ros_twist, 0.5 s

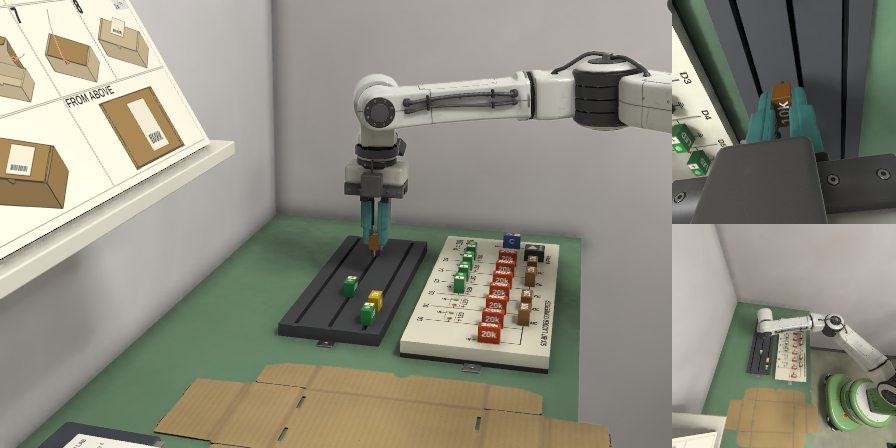R 918 -302 61, 0 -1 -100, 100 1 0, 15. Base. Camera 615 1076 530, 25 -92 -30, -97 -26 0

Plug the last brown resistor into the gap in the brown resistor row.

twist: {linear: {x: -0.242, y: 0.042, z: 0.012}, angular: {x: 0.00, y: 0.00, z: 0.00}}
gripper: {position: 0.000}
cmd_vel: {linear: {x: 0.000, y: 0.000}, angular: {z: 0.000}}
